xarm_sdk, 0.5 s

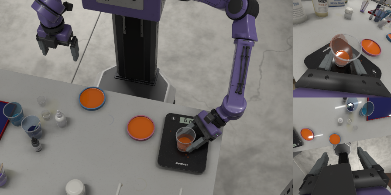R 533 -80 300, 0 0 -100, 0 -100 0, 94. L 629 373 51, 54 -65 -54, -77 -64 0, 52. Camera 1302 386 1359, -53 -12 -84, -23 97 1
right.set_servo_cartesian([533.4, -80.1, 300.0, 180.0, 0.0, 0.0])
right.set_gripper_position(850)
left.set_servo_cartesian([628.6, 372.8, 50.7, 179.6, -57.5, -49.6])
left.set_gripper_position(471)

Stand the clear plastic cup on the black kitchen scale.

right.set_servo_cartesian([533.2, -80.3, 300.0, 180.0, 0.0, 0.0])
left.set_servo_cartesian([627.8, 372.7, 48.3, 179.6, -57.5, -49.5])
left.set_gripper_position(451)
